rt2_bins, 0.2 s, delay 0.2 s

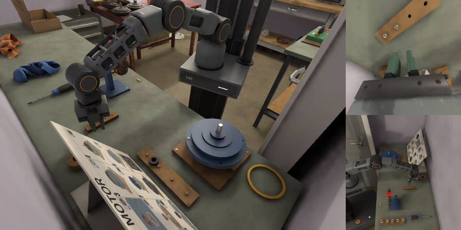R 637 -202 59, 0 1 -100, -74 68 1, 18. Base. Camera 943 213 547, -67 -29 -68, -44 89 5

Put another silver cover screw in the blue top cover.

0 128 128 128 128 128 128 206 128 128 128
